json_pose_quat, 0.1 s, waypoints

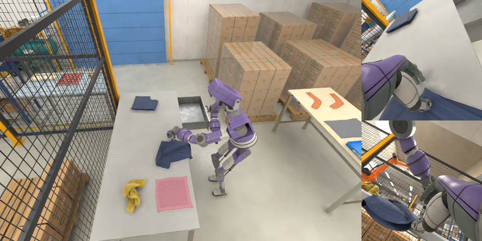R 313 -59 831, 88 24 -41, 39 11 91, 50, tips 15 15 124, 21 79 126, 4 79 126, -13 80 121. L 561 -121 829, -3 4 -100, -48 88 5, 44, tips 15 -17 124, 21 -76 126, 4 -77 125, -12 -77 122. Base. Camera 592 1176 2262, -7 -73 -68, -100 8 1
{"right": {"position": [0.313, -0.059, 0.831], "rotation": [0.330, 0.508, 0.667, 0.434], "gripper": 0.050, "thumb": [0.015, 0.015, 0.124], "index": [0.021, 0.079, 0.126], "middle": [0.004, 0.079, 0.126], "ring": [-0.013, 0.080, 0.121]}, "left": {"position": [0.561, -0.121, 0.829], "rotation": [0.007, 0.248, -0.968, -0.024], "gripper": 0.044, "thumb": [0.015, -0.017, 0.124], "index": [0.021, -0.076, 0.126], "middle": [0.004, -0.077, 0.125], "ring": [-0.012, -0.077, 0.122]}, "base": [0.000, 0.000, 0.000]}

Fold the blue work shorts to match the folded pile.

{"right": {"thumb": [0.015, 0.015, 0.125]}, "left": {"position": [0.561, -0.121, 0.827], "thumb": [0.015, -0.018, 0.124], "middle": [0.004, -0.078, 0.126]}}
